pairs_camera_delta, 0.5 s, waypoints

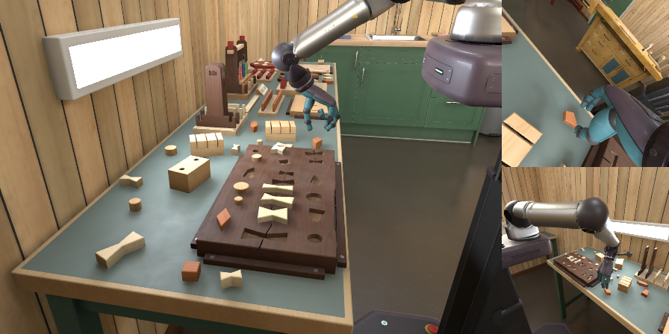R 205 -124 1083, 1 90 43, 99 -6 11, 38, tips 15 20 124, 24 73 125, 7 74 125, -10 40 66, -21 39 60. Base. Camera 429, -1 -90 -43

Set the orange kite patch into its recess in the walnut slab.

position x=+0 y=+19 z=+18 rotation rx=+0.4 ry=+1.3 rz=+0.7 grip=+1 thumb thumb_x=+0 thumb_y=+1 thumb_z=+0 index index_x=+0 index_y=+0 index_z=+0 middle middle_x=+0 middle_y=+0 middle_z=+0 ring ring_x=+0 ring_y=+0 ring_z=+0 little little_x=+0 little_y=+0 little_z=+0 | base forward=+0 left=+0 turn_left=+0.0
